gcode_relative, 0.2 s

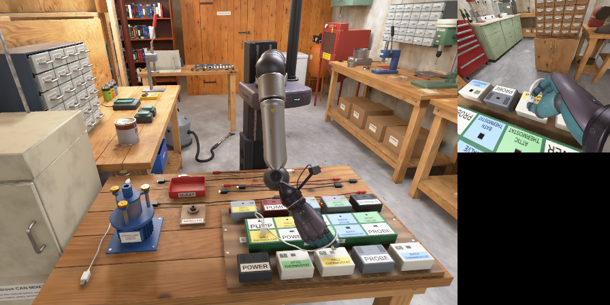R 741 -70 97, 15 63 -77, 98 -18 5, 2, tips 15 35 124, 17 59 125, 7 45 63, -10 43 56, -22 42 50. Base. Camera 1221 -490 670, -87 21 -45, 25 97 -1

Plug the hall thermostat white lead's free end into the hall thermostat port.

G91 G1 X-0.5 Y0.1 Z-5.2 A-0.6 B1.0 C-3.5 S0.5
